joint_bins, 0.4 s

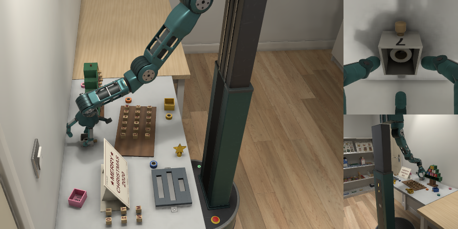R joints -16 32 45 -31 -91 -31, 563 65 43, 35 -2 -94, 51 85 17, 69, tips 0 -43 152, 37 21 152, -36 21 152. Torso joints 783. Base. Camera 430 1344 1228, -16 -75 -64, -98 17 4

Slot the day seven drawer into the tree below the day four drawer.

127 116 164 125 108 113 118 128 128 128 128 128 128 128 128 128 128 128 128 128
